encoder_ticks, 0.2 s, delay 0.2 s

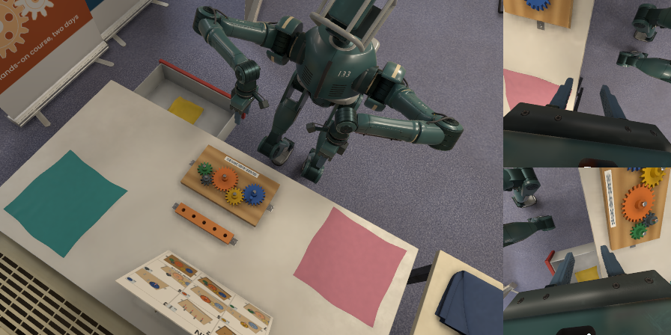R joints 122 47 -98 110 -70 94 -27, 417 -185 984, 10 0 -99, 99 -1 10, 50. L joints 124 40 -101 108 -67 90 -24, 417 142 984, 10 -1 -99, -99 1 -10, 51. Torso joints 255. Base. Camera 1005 135 1955, -40 -17 -90, -51 86 6
3431,2581,931,3297,1252,3118,1743,50,3460,2500,897,3280,1282,3070,1772,51,255,0,0,2048

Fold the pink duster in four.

3431,2581,930,3297,1252,3118,1743,50,3460,2500,897,3279,1282,3070,1772,51,255,10,53,2047
